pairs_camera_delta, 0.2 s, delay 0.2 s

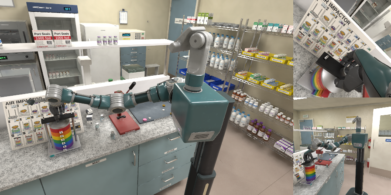R -514 115 971, -3 88 47, -52 -41 75, 42, tips 15 19 124, 20 76 125, 4 76 125, -13 75 121, -28 73 109. Base. Camera 789, 5 -89 -45

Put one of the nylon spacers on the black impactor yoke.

position x=+0 y=-1 z=+1 rotation rx=+0.0 ry=+0.1 rz=+0.0 grip=+13 thumb thumb_x=+0 thumb_y=-7 thumb_z=+0 index index_x=+0 index_y=+6 index_z=+0 middle middle_x=+0 middle_y=+7 middle_z=+0 ring ring_x=+0 ring_y=+8 ring_z=+0 little little_x=+1 little_y=+12 little_z=+0 | base forward=+0 left=+0 turn_left=+0.0
